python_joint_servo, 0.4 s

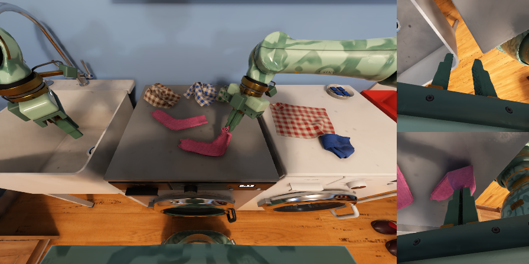R joints 114 37 -104 104 144 -86 138, 449 -103 972, -22 29 -93, -80 -60 0, 3. L joints 109 76 -86 121 142 -123 43, 405 348 1010, 0 -1 -100, -72 -69 1, 32. Torso joints 269. Base. Head 0 52. Camera 170 0 1297, 62 0 -78, 0 -100 0
right.servo_j([1.993, 0.652, -1.822, 1.810, 2.514, -1.502, 2.414])
right.gripper.move(0.003)
left.servo_j([1.909, 1.320, -1.499, 2.118, 2.480, -2.152, 0.755])
left.gripper.move(0.032)
torso.move(0.269)
base.move(0.000, 0.000, 0.000)
head.move(0.001, 0.902)

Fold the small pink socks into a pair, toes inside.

right.servo_j([1.836, 0.742, -1.782, 1.656, 2.630, -1.538, 2.166])
right.gripper.move(0.001)
head.move(0.004, 0.902)
